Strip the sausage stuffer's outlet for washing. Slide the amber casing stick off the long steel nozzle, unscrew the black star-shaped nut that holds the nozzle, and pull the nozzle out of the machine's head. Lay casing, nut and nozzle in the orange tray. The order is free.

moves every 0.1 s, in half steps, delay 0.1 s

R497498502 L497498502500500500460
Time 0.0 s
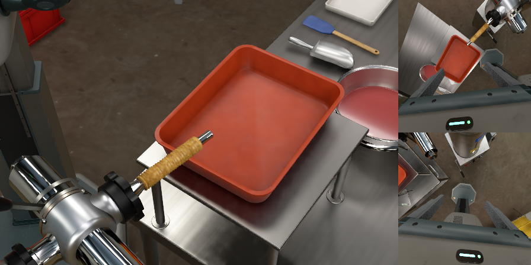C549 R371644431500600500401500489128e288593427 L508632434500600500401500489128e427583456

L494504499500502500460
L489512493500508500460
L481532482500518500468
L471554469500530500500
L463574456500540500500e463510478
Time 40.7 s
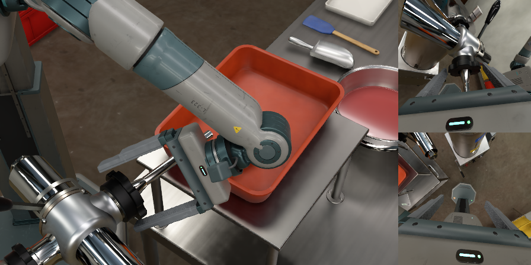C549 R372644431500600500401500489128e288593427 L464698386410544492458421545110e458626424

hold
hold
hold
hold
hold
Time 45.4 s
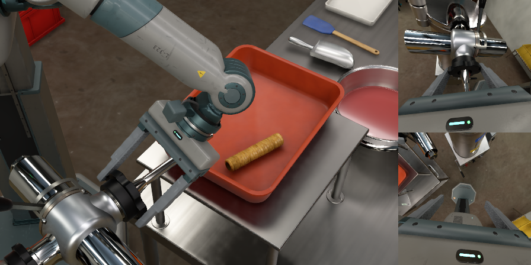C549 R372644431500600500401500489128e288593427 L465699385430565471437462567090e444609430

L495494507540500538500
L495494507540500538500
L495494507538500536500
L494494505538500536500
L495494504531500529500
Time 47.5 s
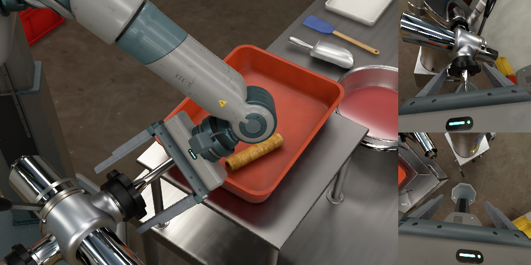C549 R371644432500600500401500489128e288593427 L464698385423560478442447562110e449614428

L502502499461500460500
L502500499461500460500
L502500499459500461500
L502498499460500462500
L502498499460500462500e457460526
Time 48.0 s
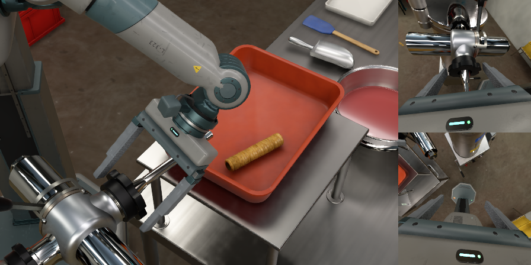C549 R371644431500600500401500489128e288594427 L465699384440569460432482572110e438604433

L502498499462500461500
L502498499462500461500
L502496499462500461500
L502496499460500462500
L502496499460500462500
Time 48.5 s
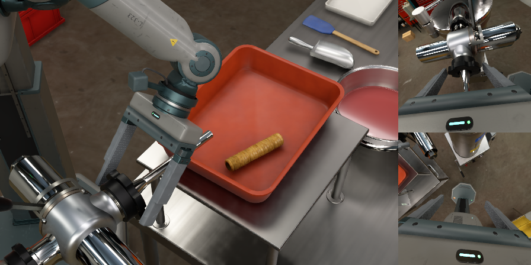C549 R371644431500600500401500489128e288594427 L466699384458569442433519571110e431597438

L501496502468500469500
L501496502476500476500
hold
hold
hold
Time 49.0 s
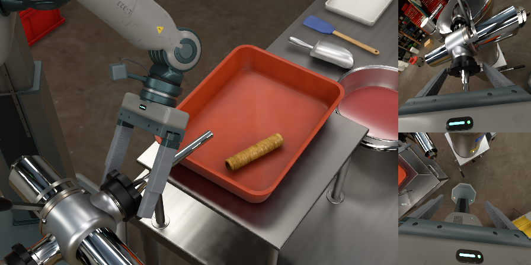C549 R371644431500600500401500489128e288594427 L466699383468565431437540567110e428595440

L498498501499500498460
L497498502500500500460
L497498502500500500460
L497498502500500500490
L497498502501500502490
L495498504508500507490
L495498504514500515500
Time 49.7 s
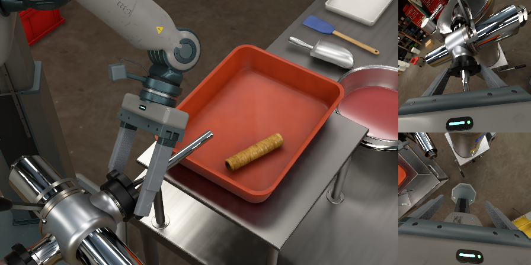C549 R371644431500600500401500489128e288594427 L467699383468565431437540566090e428595440

L495498507523500523500
L495498507531500529500
L493498508537500534500
L493498508538500536500
L493498508540500538500
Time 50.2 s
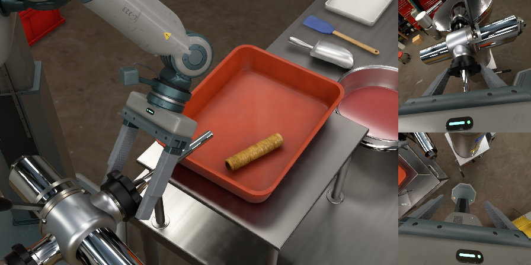C549 R371644431500600500401500489128e288594427 L466699384457570443432516572090e432598437

L493498508540500538500
L493498508540500538500
L493496508540500538500
L493496508538500536500
L495496507538500536500e558548477
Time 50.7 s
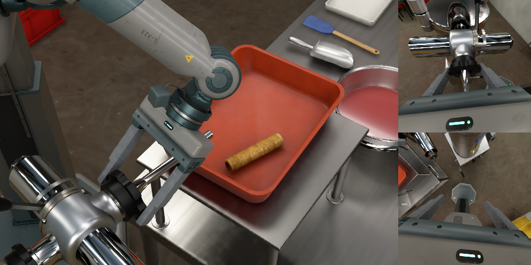C549 R371644431500600500401500489128e288594427 L465699385438569463433479571090e440605432

L495496507540500538500
L495494507540500538500
L495494507538500539500
L495494507538500539500
L495494507538500539500
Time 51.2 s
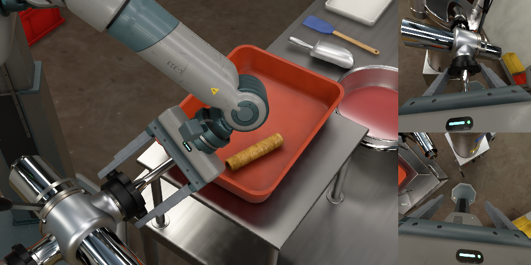C549 R371644431500600500401500489128e288594427 L464698386422559480443445560090e451615428

L497494505537500537500
L497494505531500529500
L495494504523498523500
L499496506
L503496508
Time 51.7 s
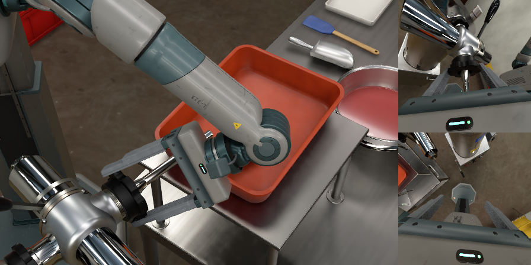C549 R372644431500600500401500489128e288594427 L464698386411544492457422546090e459625426

L505498509
hold
hold
hold
hold
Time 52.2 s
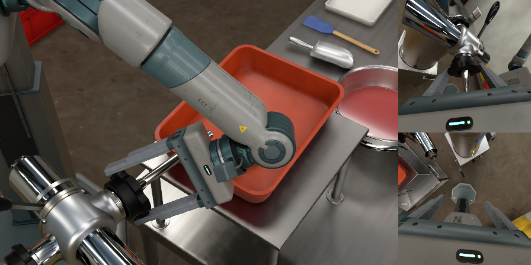C549 R372644431500600500401500489128e288594427 L465698387410543492458421544090e460625426

L501496507
L508496514499502498500
L525496529496502495500
L545496544494502492500
L566496565491502492500e545492531
L583496583490502490500e559492540
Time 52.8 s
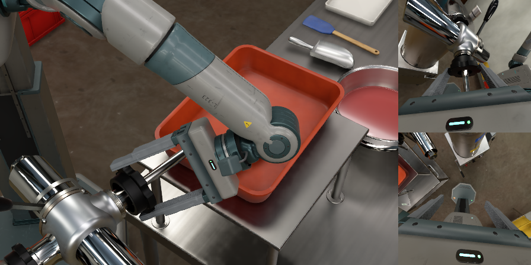C549 R371644431500600500401500489128e288594427 L470698391411545492456423546090e463624428

L596496593489500489500e569488553
L599498598489500489500e581484571
L600498599489500489500e583486577
L599498598489500489500e581494574
L599498598489500489500e573502567
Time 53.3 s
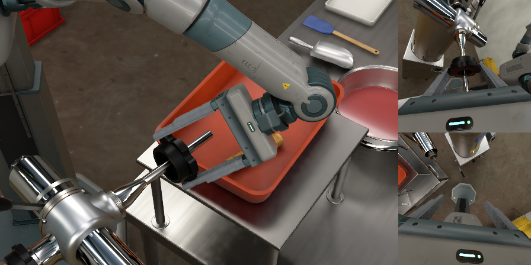C549 R372644432500600500401500489128e288594427 L489698409414550488451430552090e477620442

L599498598489500489500e569508563
L599502598493502485500e560510557
L595504598501502479500e546508545
L579510588513502472500e519502521
L562514576523502464500
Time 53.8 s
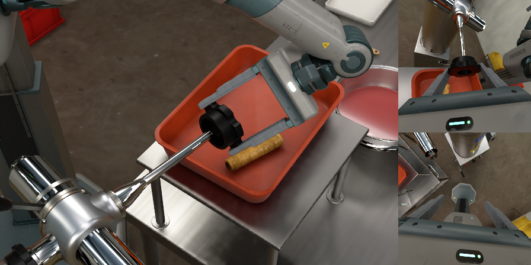C549 R372644431500600500401500489128e288594427 L509698427420558486445437555090e488620452

L544516562530502461500
L533516555536502459500
L529516551538500460500
L528516549539500459500
L529516551538500460500
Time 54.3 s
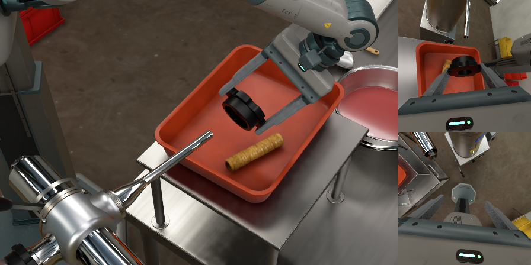C549 R371644431500600500401500489128e288594427 L518702439437578500430443543090e480618445

L529514551538500460500
L531514552538500460500e442514442
L529512551539500459500e440528433
L529510551538502458500e439538428
L529510551539502459500e439546428
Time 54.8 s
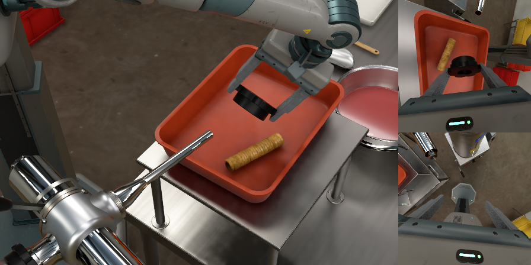C549 R372644432500600500401500489128e288594427 L524706448460589522416455529090e468621433

L529508551538502460500e440550433
L529508551538500460500e445556436
L531508552538500460500e443562438
L531508552539500459500e446572438
L529510551539500459500
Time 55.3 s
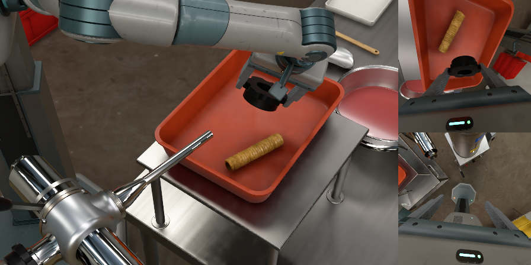C549 R371644431500600500401500489128e288593427 L530708458484588545406473520090e457631421

L528514549538500460500
L528524549538500460500
L527536547536500462500
L520560538529500469500
L513578526520502480500e485600471
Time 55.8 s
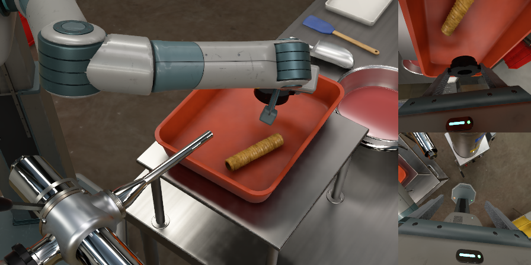C549 R371644431500600500401500489128e288593427 L537713467506575565401494516090e449650411

L504580515
L501568507
L498546504500500497500
L498528504
hold
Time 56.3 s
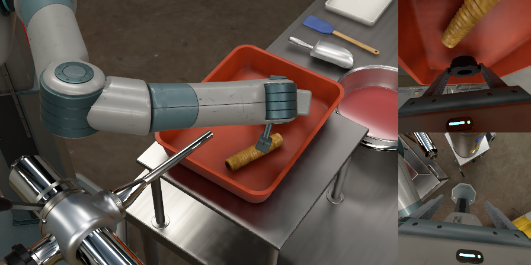C549 R372644431500600500401500489128e288593427 L538727469511570570401500516090e448661409

L496504501500500500520
hold
hold
L497498502
hold
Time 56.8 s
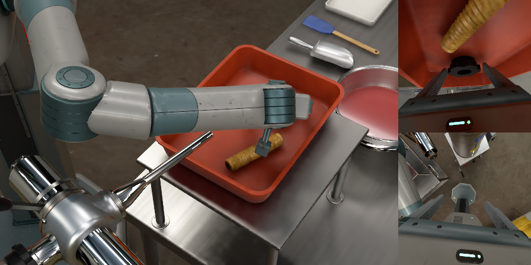C549 R371644431500600500401500489128e288593427 L538728469511570570401500516110e448662408

hold
L497486502
L497472502
L497442502
L493418498497502500500
L480396480492506503500e471418508
L460388458485512507500
